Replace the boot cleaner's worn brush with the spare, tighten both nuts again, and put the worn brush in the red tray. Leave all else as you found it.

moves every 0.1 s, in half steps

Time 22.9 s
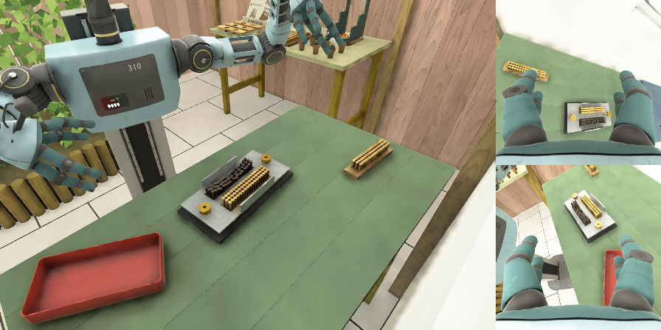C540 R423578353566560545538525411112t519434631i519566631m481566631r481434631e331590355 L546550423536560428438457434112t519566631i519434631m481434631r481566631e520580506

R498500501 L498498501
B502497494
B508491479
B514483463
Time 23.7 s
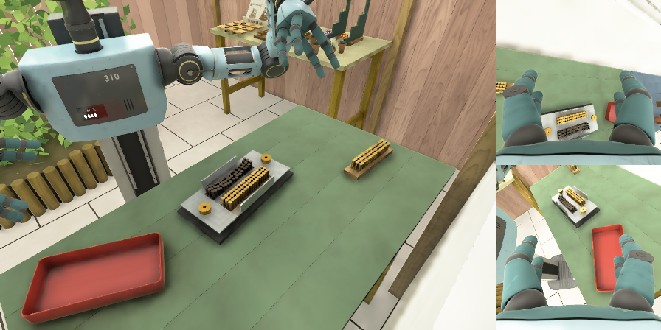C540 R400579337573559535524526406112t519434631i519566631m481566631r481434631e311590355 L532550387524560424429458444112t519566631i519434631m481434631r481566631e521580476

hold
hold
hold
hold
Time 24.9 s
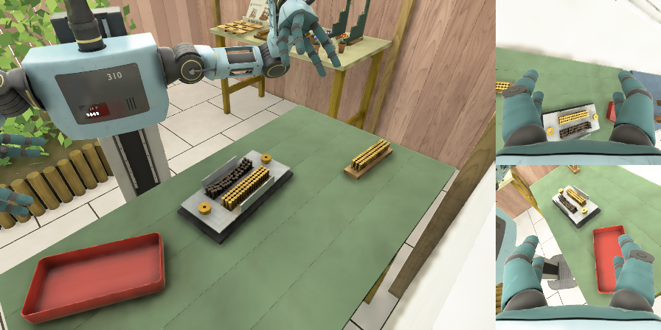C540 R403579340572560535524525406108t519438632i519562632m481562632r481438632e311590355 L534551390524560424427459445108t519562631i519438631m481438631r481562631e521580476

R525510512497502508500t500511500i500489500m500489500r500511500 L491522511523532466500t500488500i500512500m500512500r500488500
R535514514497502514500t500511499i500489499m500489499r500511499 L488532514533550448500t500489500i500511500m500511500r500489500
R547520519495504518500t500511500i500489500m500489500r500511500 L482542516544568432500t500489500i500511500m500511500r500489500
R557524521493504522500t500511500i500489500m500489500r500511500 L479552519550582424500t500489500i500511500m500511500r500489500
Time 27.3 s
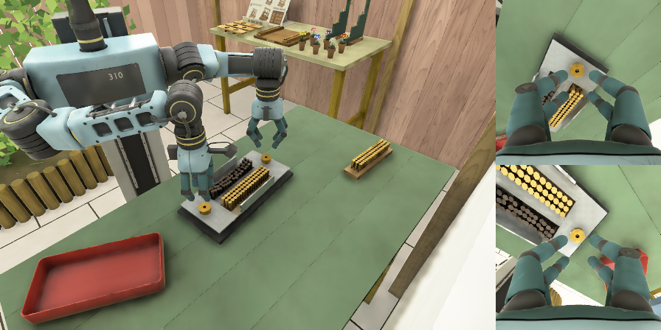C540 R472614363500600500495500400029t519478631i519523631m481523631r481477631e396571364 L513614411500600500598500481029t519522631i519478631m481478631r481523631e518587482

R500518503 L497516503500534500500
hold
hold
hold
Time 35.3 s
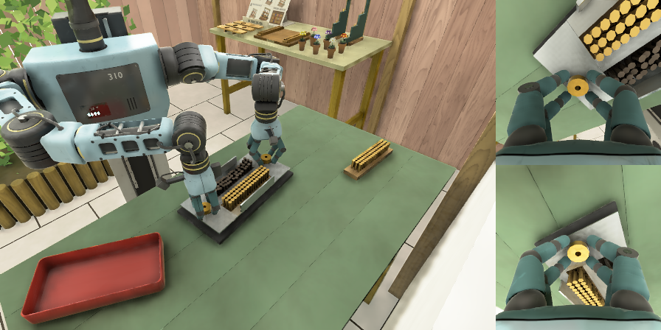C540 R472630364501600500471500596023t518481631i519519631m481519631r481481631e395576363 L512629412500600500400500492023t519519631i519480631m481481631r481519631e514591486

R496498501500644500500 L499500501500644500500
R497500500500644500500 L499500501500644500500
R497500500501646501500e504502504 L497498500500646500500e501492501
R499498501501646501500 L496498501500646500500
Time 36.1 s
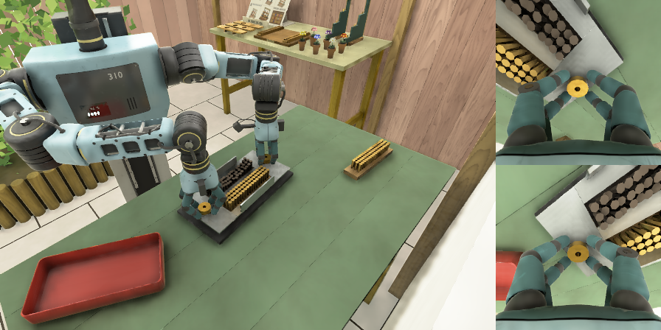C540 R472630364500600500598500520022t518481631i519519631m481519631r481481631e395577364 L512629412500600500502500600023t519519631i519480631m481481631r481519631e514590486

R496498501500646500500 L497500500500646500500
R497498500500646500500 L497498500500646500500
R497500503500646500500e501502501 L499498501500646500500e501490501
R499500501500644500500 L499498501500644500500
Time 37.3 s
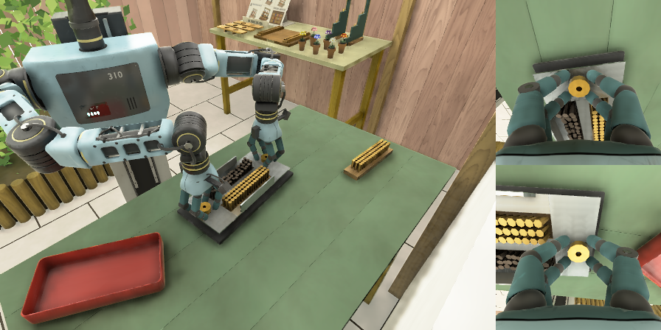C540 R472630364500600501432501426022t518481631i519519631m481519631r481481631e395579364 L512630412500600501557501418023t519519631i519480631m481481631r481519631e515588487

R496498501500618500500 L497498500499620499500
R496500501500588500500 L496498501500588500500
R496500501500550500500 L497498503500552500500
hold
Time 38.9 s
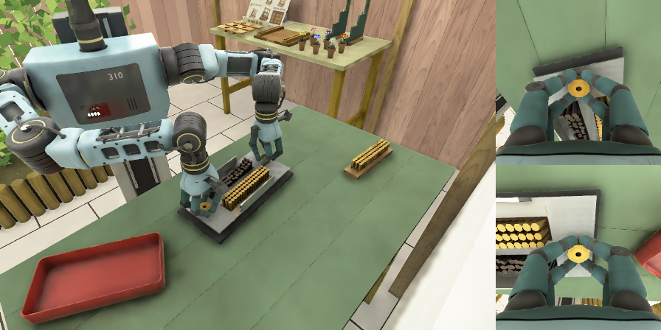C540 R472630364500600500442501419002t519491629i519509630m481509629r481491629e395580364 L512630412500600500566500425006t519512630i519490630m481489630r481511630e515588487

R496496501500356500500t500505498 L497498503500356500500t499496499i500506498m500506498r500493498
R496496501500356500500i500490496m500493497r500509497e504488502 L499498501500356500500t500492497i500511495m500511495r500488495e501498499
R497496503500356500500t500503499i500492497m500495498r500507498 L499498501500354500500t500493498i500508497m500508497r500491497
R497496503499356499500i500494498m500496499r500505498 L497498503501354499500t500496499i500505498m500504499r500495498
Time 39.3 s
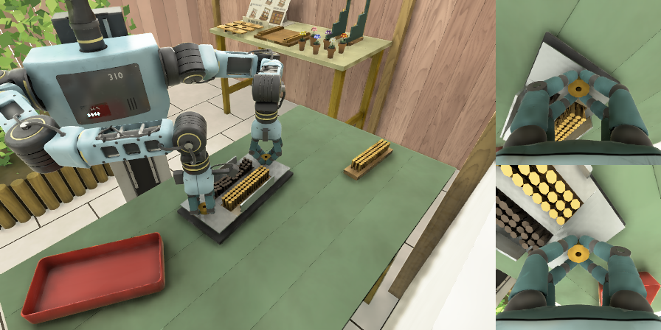C540 R472630363500600500521500402002t519491630i519509630m481509629r481491630e395579364 L512630411500600500600500499002t519509630i519491630m481491629r481508630e515588487

R497496503499356499500t499501499i500495498m500497499r500504498 L497496503500354500500t499499500i500503499m500502500r500498499
R496496501499354499500t499501500i500496499m500498500r500503499 L497498503500356500500i500501500m500502500r500499499
R496498501500354500500t499500500i500497499m500499500r500501500e503492503 L497498503500356500500t499500500m500501500r500499500e500502500
R497498503500354500500i500498499m500499500 L497498503500354500500i500501500r500500499
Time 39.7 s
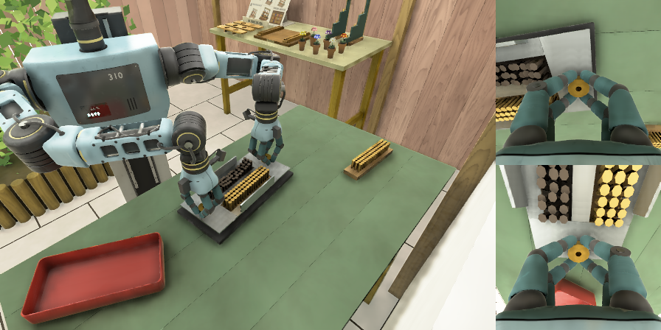C540 R472630363500600500587500450003t519491630i519510630m481510630r481490630e394578363 L512629411500600500568500573004t519510631i519490630m481490630r481509630e515589486

R497498503500356500500i500498499m500501500r500501500 L497498503500354500500i500500499m500499500r500501500
R497498503500356500500t500499500i500499500 L497498503500354500500t500501500i500499500
R497498503500356500500r500500501 L497498503500354500500e500502500
R497498503500354500500m500501500 L497498503499356499500
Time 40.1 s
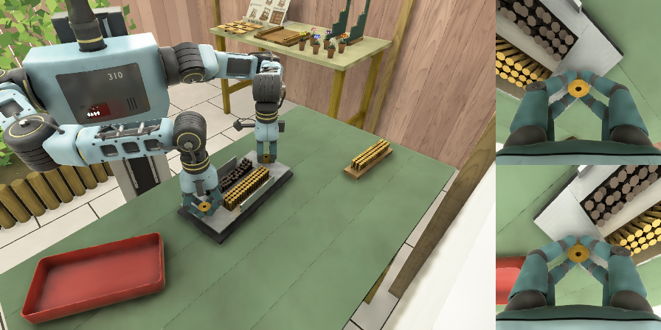C540 R472630363500600500595500530005t519490630i519510631m481510630r481490631e395577363 L513629411500600500491500600005t519511631i519490630m481490630r481510630e514590486

R497498503500354500500i500499500r500500499e503490503 L496498504500356500500
R496498501500354500500r500500499 L496498501500356500500
R496498501499356499500 L496498501500354500500e501500499
R496498501499356499500t500501500i500497499m500499500r500502499 L496498501500354500500
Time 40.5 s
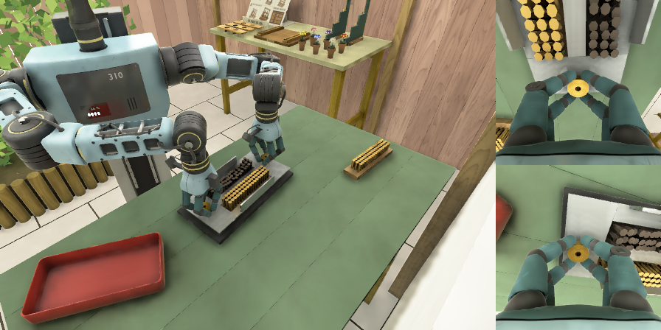C540 R472630364500600500541500591005t519490630i519511631m481511630r481489630e395576363 L512629412500600500420500560005t519511631i519489630m481489630r481509630e514591486

R496498501499356499500t500502500i500495498m500497499r500505499 L496498501500354497500
R496498501500354500500 L497498503500354497500
R497498503500354500500r500504499e504494504 L497498503499354499500e499502499
R497498503500356500500i500497499m500499500r500503499 L497498503500354500500
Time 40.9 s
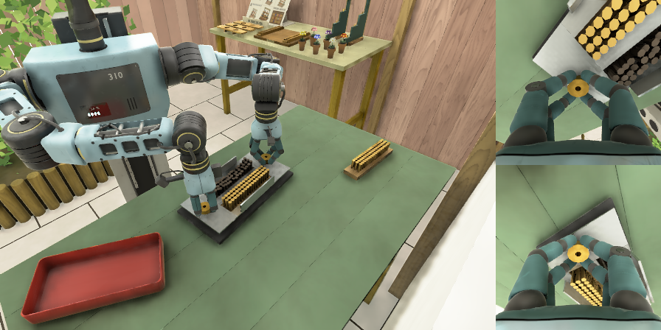C540 R472629364500600501460500592003t519490630i519510631m481510630r481490630e395576363 L512629412500600500402500481006t519511631i519489630m481489630r481510630e514592486

R497498503499356499500t499500500i500498499r500502499 L497498503500356500500r500501500
R496498501499358499500i500499500m500500501r500501500 L497498503500358500500
R496498501499374499500t499499500m500501500 L497498503499374499500
R496498501500396500500t500499500i500500499m500501500r500501500 L497498503499396499500
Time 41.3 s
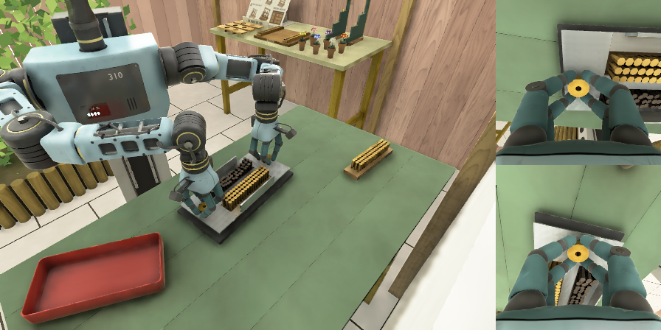C540 R472629363500600500407500537005t519490631i519510631m481510630r481489631e394576363 L512629412500600500444500417005t519511631i519490630m481489630r481510630e514593486

R497498503500432500500r500501500 L496498501500432500500
L496498501
Ri500500501r500500499
Rm500501501
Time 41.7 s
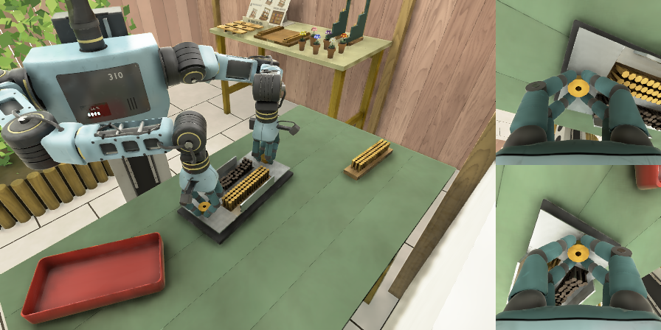C540 R472629364500600501401500516005t519490630i519511631m481511630r481489631e395576363 L512629412500600500463500407005t519511631i519490630m481489630r481510630e514594485

Ri500499500
hold
Rt499499500i500500499m500502500r500500501 Li500499500m500499500r500501500
Rt499496501i500504500m500504500r500497501 Lt500503501i500496501m500496501r500504501
R496498501500506500500t500493501i500507501m500507501r500493501 L496498501499506499500t500507501i500492501m500493501r500507501
R496498501500516500500t500492501i500508501m500507501r500492501e503494503 L497498503500518500500t500508500i500492501m500492501r500508501e503490500
R497498500500546500500t500493500i500507500r500493500 L497498503500546500500t500506500i500492501r500507501
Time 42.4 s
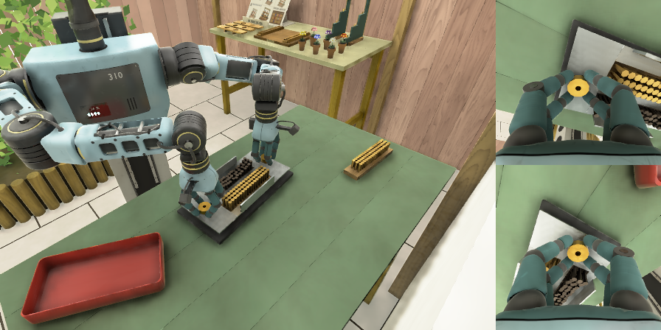C540 R472629364500600501402500518014t519485631i519515631m481515631r481485631e395576363 L512629411500600500462500408013t519515632i519486631m481485631r481514631e514593486

R497500500500584500500t500497500i500503500m500503500r500497500 L499498501500586500500i500495500r500504500
R499500501500616500500 L497498500500618500500i500498500
R499500501500634500500e503500503 L497498500500636500500
R499498501500642500500 L499498501500642500500i500501500
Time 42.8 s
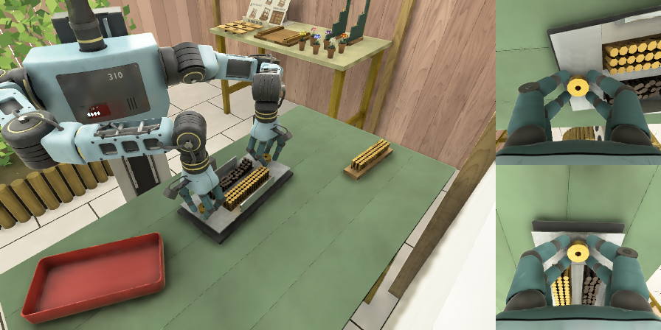C540 R472629364500600501428500569023t519480631i519519631m481519631r481481631e395576363 L512629412500600500417500445023t519520631i519480631m481481631r481519631e514592486

R496498501500644500500 L499498501500644500500e503490503
R496498501500646500500 L499498501500644500500
R496498501500646500500 L496500501500644500500
R497498500501644501500e501500504 L496498501500646500500
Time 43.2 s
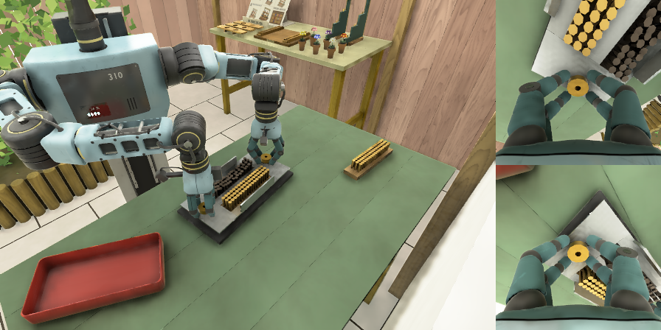C540 R472629364501600500503500600023t519480631i519519631m481519631r481481631e394576363 L512629412500600500403500524023t519520631i519481631m481481631r481520631e514591486

R499500501501644501500 L499498501500646500500
R499500501500644500500 L499498501500646500500
R497500503500644500500 L499500501501644501500e503490503
R496498501500644500500 L497498500501644501500
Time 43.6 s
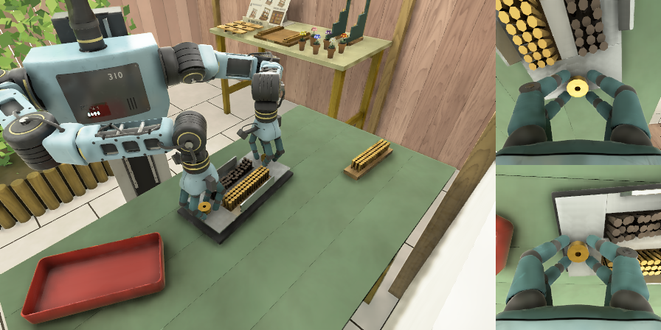C540 R472630364500600500576500565022t519480631i519519631m481519631r481481631e395577363 L512629412500600500453500588022t519520631i519481631m481481631r481520631e514591486

R496498501500646500500e501498501 L497498500501644501500
R496498501500646500500 L497498500500644500500
R497498500500644500500 L499498501500646500500
R499498501500644500500 L497498503500646500500
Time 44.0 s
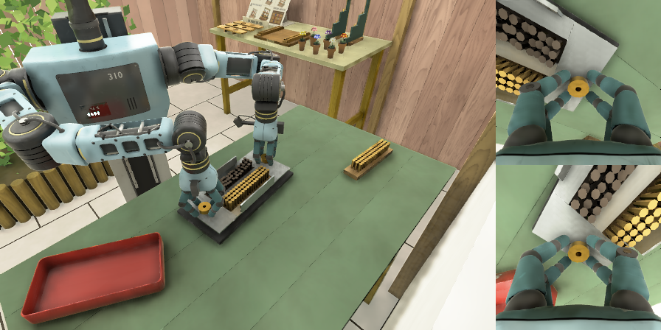C540 R472629363500600500599500487022t519480631i519519631m481519631r481481631e395577363 L512629412500600500534500594022t519520631i519481631m481481631r481520631e515589486

R497498503501644499500 L497498503500646500500e501492501
R497500503500644500500e503504503 L499500501500644500500
R496500501500646500500 L497500500500644500500
R497498500500646500500 L497498500500644500500
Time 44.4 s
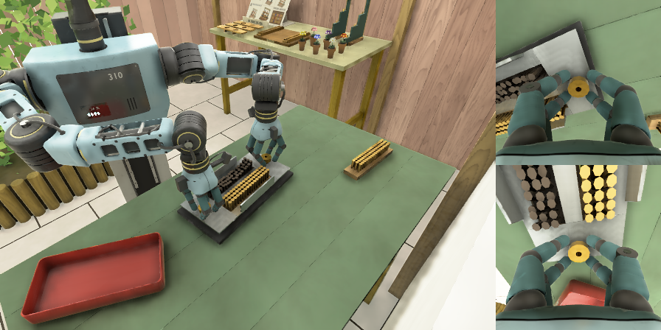C540 R472629364500600500557500418022t519480631i519519631m481519631r481481631e395578364 L512629412500600500593500538022t519520631i519481631m481481631r481520631e515589487

R497498500500644500500e503502503 L497498503500646500500
R499498501500644500500 L497498503500646500500
R497498503500644500500 L497498503500646500500
R497500503500644500500 L499500501500644500500
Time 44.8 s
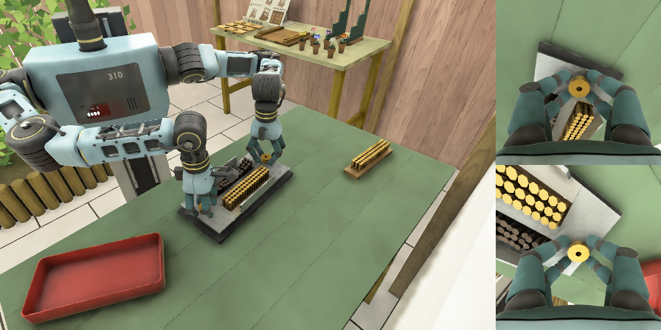C540 R472629364500600501478501403022t519480631i519519631m481519631r481481631e395579364 L512629412500600500590500456022t519520631i519481631m481481631r481520631e515588487

R496500501500644500500e501504501 L497500500500644500500e503492500
R496500501500636500500 L497498500500634500500
R497498500500618500500 L497498500500618500500
R497498500500586500500 L499498501500586500500
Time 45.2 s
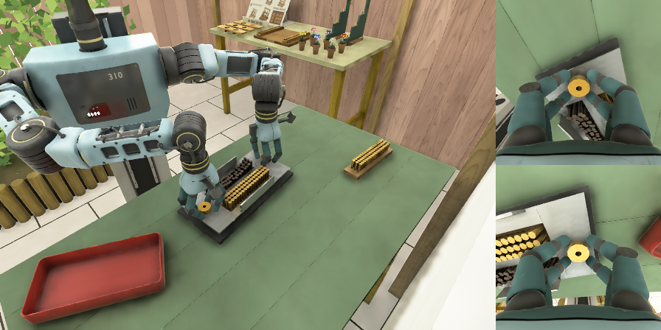C540 R472629364500600501415501447022t519480631i519519631m481519631r481481631e395580364 L512629412500600500533500406022t519520631i519481631m481481631r481520631e515587487

R499498501500550500500 L499498501500550500500
hold
R497500503
hold
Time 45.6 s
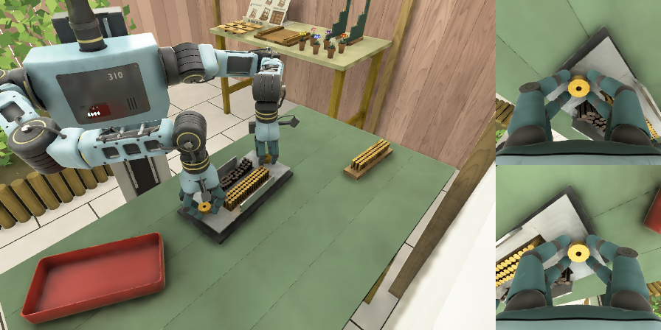C540 R472629364500600501406501466022t519480631i519519631m481519631r481481631e395580364 L512629412500600500512500401022t519520631i519481631m481481631r481520631e515587487

hold
Rt500505500i500495500m500495500r500505500 Lt500494500i500506500m500506500r500495500
R497498500500498500500 L496498501499498499500
R497498500500488500500t500506500i500495500m500495500r500505500 L496498501499488499500t500494500i500506500r500495500
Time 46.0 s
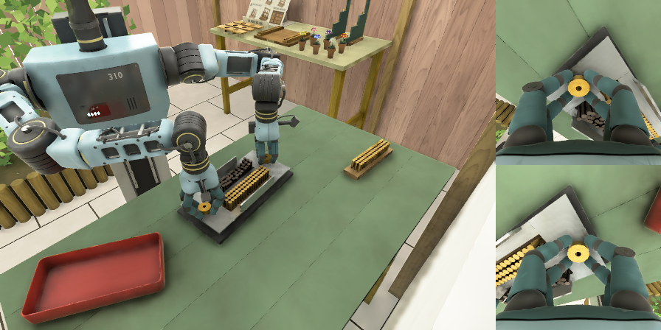C540 R472630363500600501406500466015t519485631i519515631m481515631r481484631e395580364 L512629412500600500512500401013t519515631i519485631m481485631r481516631e515588487

R496498501500472500500t500504498i500495498m500495498r500505498 L497498503500472500500t500499500i500502500m500502500r500499500
R497498503499434499500t500511495i500484493m500484493r500516493 L499500501500436500500t500495498i500508497m500508497r500493497
R497498503499398499500t500504499i500493498m500494498r500507498e503490500 L499500501500398500500t500492496i500511495m500511495r500489495e501496499
R497498503499372499500t500508498i500487495m500488496r500513495 L497498503500372500500t500493497i500508496m500508496r500492497
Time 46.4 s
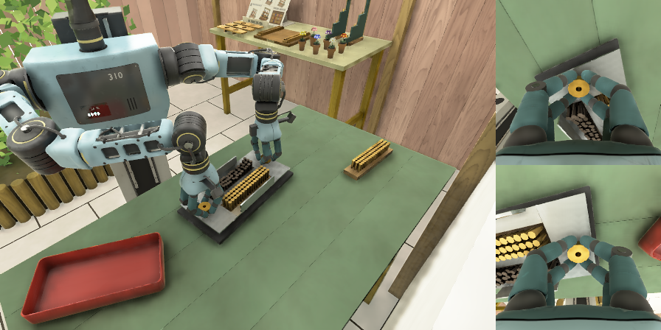C540 R472630364500600500427501432004t519490629i519510630m481509629r481490629e395580364 L512629412500600500550500413003t519511630i519491630m481491629r481510629e515588487

R497496503500360500500t500511495i500481490m500482491r500519490 L496496501500360500500t500494498i500508497m500508497r500492498
R496498501500356500500r500519491 L497496500500356500500t499494498i500510496m500510496r500490497
R497496503500356500500t499507497i500486494m500488494r500513494 L499496501501356499500t499492497i500512495m500512495r500488495
R497496503499356499500t499504499i500490497m500492497r500508497e501490501 L497496503501354499500t499492497i500513494m500513494r500487494e501500499
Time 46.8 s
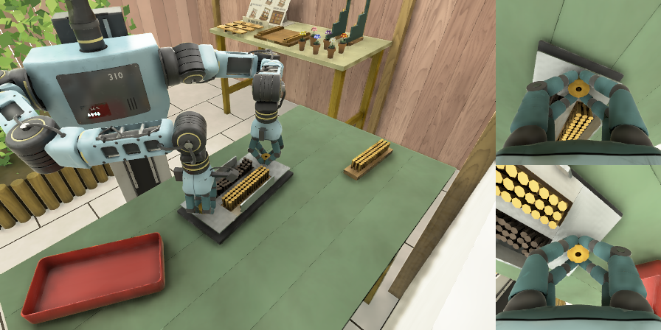C540 R472630363500600500500500400000t519493629i519509629m481507629r481493629e395579364 L512629411500600500597500478001t519509629i519492629m481492629r481509629e515589487

R497496503499354499500t499502500i500493498m500494498r500506498 L497496503501354499500t500494498i500510496m500510496r500490496
R497496503500354500500t499501500i500494498m500496499r500504499 L497496503499354499500t500495499i500508497m500508497r500493497
R497498503500354500500t499500500i500496498m500497499r500503499 L497496503499356499500t500497499i500505498m500505498r500495498
R497498503500356500500t499500500i500498499m500499499r500502499 L497496503499356499500t500498500i500503499m500503499r500497499e501498499
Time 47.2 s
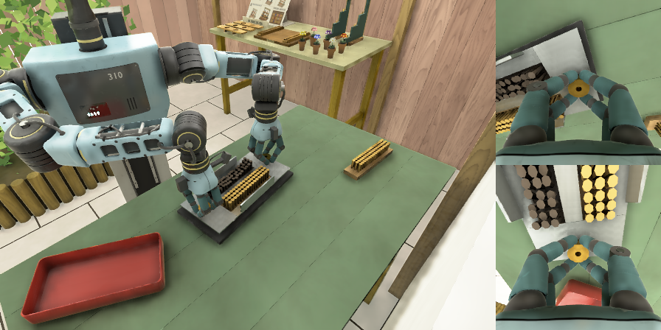C540 R472629363500600500575500433002t519491630i519509630m481508630r481491630e395578363 L512629411500600500582500557001t519509630i519491630m481491630r481510630e514589486

R497498503500356500500t499499501i500499500m500499500r500501500e503494503 L497498503500356500500t499500500i500502499m500502500r500498500
R497498503500356500500i500499500m500501500r500501500 L497498503500354500500i500501499m500501500r500499500
R497498503500354500500t500499500r500499500 L497498503500354500500t499501500m500501500r500499500
R496498501500354500500i500499500e501490501 L497498503500354500500i500500499m500501500r500501500
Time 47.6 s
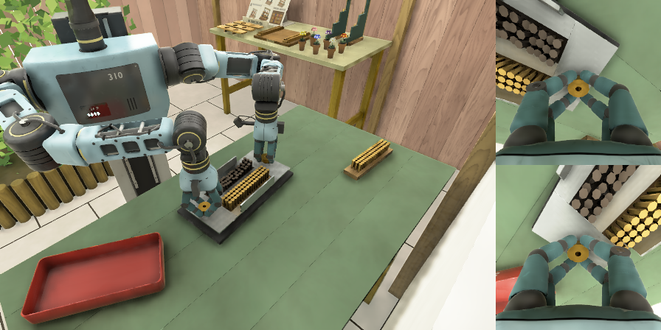C540 R472629363500600500599500511003t519490630i519510631m481509630r481490630e395577363 L512629411500600500512500599004t519510630i519490630m481490630r481510630e515589486

R496498501500354500500t500499500i500501500m500501500r500499500 L497498503500356500500t500501500i500500501m500500499
R496498501499354499500 L497498503500356500500m500499500
R496498501499356499500t499498501 L497498503499354499500
R497498503500356500500 L497498503499354499500e499504499
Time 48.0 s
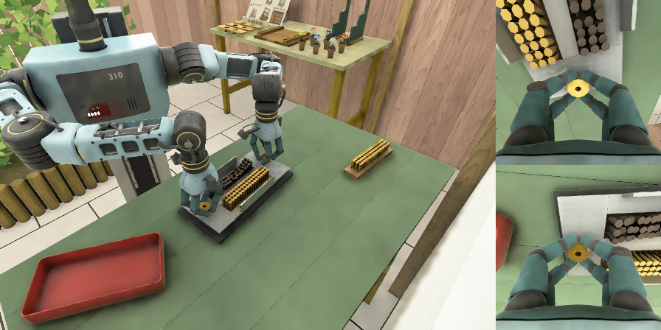C540 R472629363501600500559500581005t519490630i519511631m481509630r481490630e395576363 L512629412500600500434500576005t519510630i519490631m481489630r481510630e515590486

R497498503500356500500m500501501 L496498501499354499500i500500499
R497498503500354500500 L497498503500356500500
R496498501499354499500e501494501 L497498503500356500500i500499500e500502500
R496498501499354499500 L497498503500356500500
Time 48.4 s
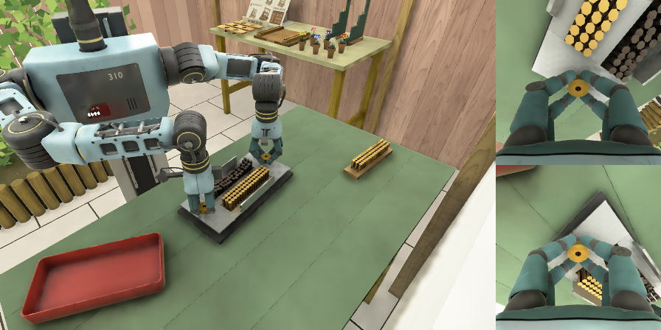C540 R472629363500600500479500598005t519489631i519511631m481509630r481490630e395576363 L512629412500600500400500502005t519510630i519489631m481489630r481510630e514591486

R496498501499356499500m500502500 L496498501499354499500i500501500m500501500
R496498501500356500500 L496498501499354499500
R496498501500358500500 L496498501499358499500e500502500
R496498501499372499500 L497498503500374500500
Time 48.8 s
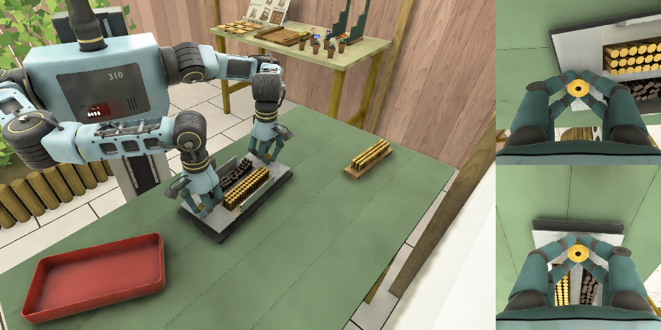C540 R472629364500600501414500551005t519489631i519511630m481510630r481490630e395576363 L512629412500600500430500428005t519511630i519490631m481490630r481510630e514592486

R496498501499396499500e500492500 L497498503500396500500
R497498500499432499500 L496498501500432500500i500499500
Lm500499500
hold
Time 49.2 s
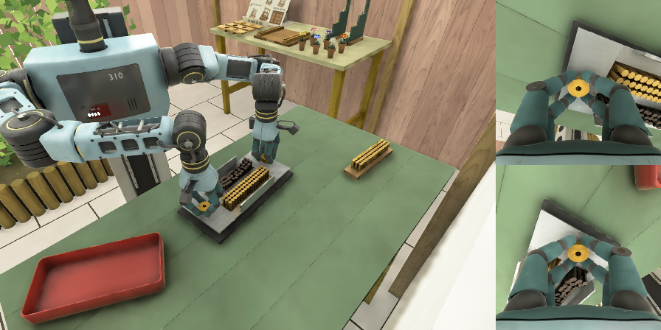C540 R472629363500600500401500516006t519489631i519511631m481510630r481490630e395575363 L512629412500600500462500407005t519511630i519490631m481490630r481511630e514593486

hold
Li500501500m500501500
Lt500499500m500502500r500499500
Rt500499500i500501500r500498501 Lt499500500m500501500r500499500
Rt500496500i500503500m500504501r500495501 Lt500504500i500497500m500497500r500503500
R496500501500506500500t500493501i500507501m500508501r500492501 L496498501500506500500t500507501i500493501m500492501r500507501
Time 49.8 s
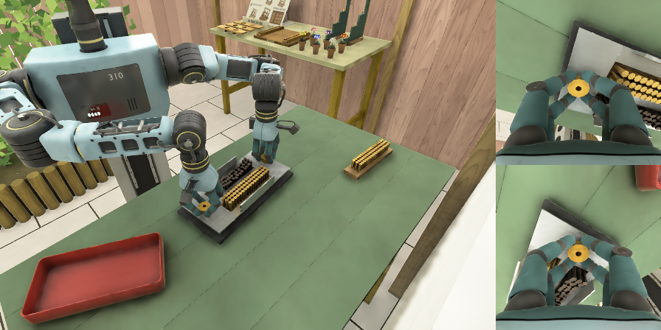C540 R472629363500600500401500516009t519487631i519512631m481511630r481488631e395575363 L512629412500600500463500407007t519512630i519489631m481489630r481511630e514593486

R496500501500516500500t500493501i500507501m500508501r500492501 L496498501500518500500t500508501i500491501m500491501r500508501
R496498501500546500500t500495500i500506500m500508500r500494500 L497498503500546500500t500507501i500491501m500492501r500508501
R497498503500584500500m500504500r500497500 L497498503500586500500t500503500i500493500m500496500r500504500
R497498503500616500500 L499498501500618500500i500497500r500502500e501490501
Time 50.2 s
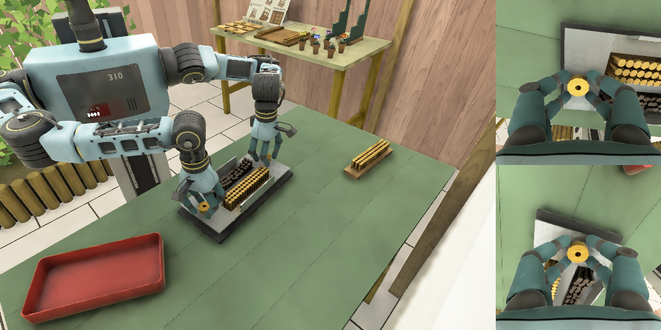C540 R472629363500600500411500545022t519481631i519519631m481519631r481481631e395575363 L512629412500600500436500423024t519520631i519480631m481481631r481519631e514593486

R497498503500634500500 L499498501500636500500i500500499
R499498501501642499500 L499500501500642500500i500501500
R499500501501644499500e501498501 L497500500500644500500
R499500501500646500500 L497498500500644500500i500501500e503492500
